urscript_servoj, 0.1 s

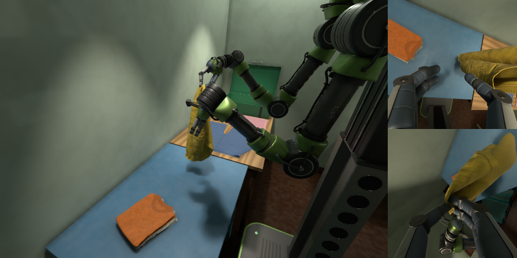R joints -4 15 122 53 -70 164, 579 -16 532, 25 66 -71, -62 -45 -64, 0, tips 0 -8 146, 12 1 146, -12 4 148. L joints 9 2 124 56 -96 104, 527 163 388, 40 -21 -89, 10 -96 27, 46, tips 0 32 145, 12 -31 147, -12 -31 147. Torso joints 809. Base. Camera 246 808 742, 37 -81 -46, -90 -43 2
servoj([-0.0651, 0.2680, 2.1277, 0.9313, -1.2172, 2.8641]) # right
rq_move(255) # right
set_thumb([0.000, -0.008, 0.146]) # right
set_index([0.012, 0.001, 0.146]) # right
set_middle([-0.012, 0.004, 0.148]) # right
servoj([0.1586, 0.0410, 2.1618, 0.9738, -1.6742, 1.8160]) # left
rq_move(162) # left
set_thumb([0.000, 0.032, 0.145]) # left
set_index([0.012, -0.031, 0.147]) # left
set_middle([-0.012, -0.031, 0.147]) # left
set_torso([0.809])
set_base([0.000, 0.000, 0.0000])

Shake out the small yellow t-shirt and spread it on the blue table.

set_thumb([0.000, 0.020, 0.128]) # right
set_index([0.012, -0.021, 0.133]) # right
set_middle([-0.012, -0.021, 0.134]) # right
servoj([0.2049, 0.0450, 2.1029, 1.0572, -1.6191, 1.9307]) # left
rq_move(161) # left
set_middle([-0.012, -0.032, 0.147]) # left
